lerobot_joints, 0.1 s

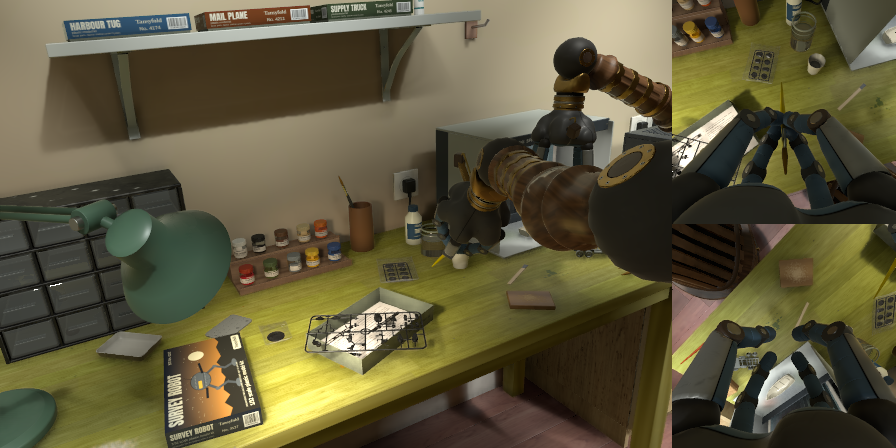R joints 88 32 -102 132 41 -111 71, 470 -227 202, 6 15 -99, 84 -54 -3, 40, tips 0 -30 179, 30 0 179, 0 30 179, -30 0 179. L joints 51 54 -112 109 34 -45 156, 636 -26 147, 41 -53 -75, -25 -85 46, 1, tips 0 9 178, 11 -1 178, 0 -11 178, -10 -1 178. Torso joints 472. Camera 385 934 574, 45 -82 -35, -89 -45 -8
{"right_j1.pos": 87.7, "right_j2.pos": 32.4, "right_j3.pos": -102.4, "right_j4.pos": 131.5, "right_j5.pos": 41.4, "right_j6.pos": -110.5, "right_j7.pos": 71.2, "right_grip.pos": 20, "right_thumb_x.pos": 0.0, "right_thumb_y.pos": -29.7, "right_thumb_z.pos": 178.9, "right_index_x.pos": 29.6, "right_index_y.pos": -0.2, "right_index_z.pos": 178.8, "right_middle_x.pos": 0.0, "right_middle_y.pos": 29.8, "right_middle_z.pos": 178.8, "right_ring_x.pos": -29.6, "right_ring_y.pos": -0.1, "right_ring_z.pos": 178.6, "left_j1.pos": 50.6, "left_j2.pos": 54.0, "left_j3.pos": -111.7, "left_j4.pos": 109.2, "left_j5.pos": 34.5, "left_j6.pos": -45.1, "left_j7.pos": 155.9, "left_grip.pos": 1, "left_thumb_x.pos": 0.0, "left_thumb_y.pos": 9.3, "left_thumb_z.pos": 178.0, "left_index_x.pos": 10.8, "left_index_y.pos": -0.6, "left_index_z.pos": 177.9, "left_middle_x.pos": -0.3, "left_middle_y.pos": -11.4, "left_middle_z.pos": 178.3, "left_ring_x.pos": -10.2, "left_ring_y.pos": -0.6, "left_ring_z.pos": 178.2, "t1.pos": 471.5}

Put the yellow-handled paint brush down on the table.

{"right_j1.pos": 87.8, "right_j2.pos": 33.5, "right_j3.pos": -102.7, "right_j4.pos": 131.7, "right_j5.pos": 42.5, "right_j6.pos": -110.1, "right_j7.pos": 71.9, "right_grip.pos": 21, "right_thumb_x.pos": 0.0, "right_thumb_y.pos": -29.8, "right_thumb_z.pos": 178.9, "right_index_x.pos": 29.7, "right_index_y.pos": -0.2, "right_index_z.pos": 178.8, "right_middle_x.pos": 0.0, "right_middle_y.pos": 30.1, "right_middle_z.pos": 179.1, "right_ring_x.pos": -29.4, "right_ring_y.pos": -0.4, "right_ring_z.pos": 179.0, "left_j1.pos": 55.2, "left_j2.pos": 46.1, "left_j3.pos": -112.5, "left_j4.pos": 108.0, "left_j5.pos": 29.1, "left_j6.pos": -42.9, "left_j7.pos": 152.4, "left_grip.pos": 0, "left_thumb_x.pos": 0.0, "left_thumb_y.pos": -14.7, "left_thumb_z.pos": 160.7, "left_index_x.pos": -24.2, "left_index_y.pos": 0.4, "left_index_z.pos": 149.9, "left_middle_x.pos": -0.2, "left_middle_y.pos": 24.6, "left_middle_z.pos": 149.4, "left_ring_x.pos": 25.8, "left_ring_y.pos": 0.3, "left_ring_z.pos": 149.2, "t1.pos": 470.6}
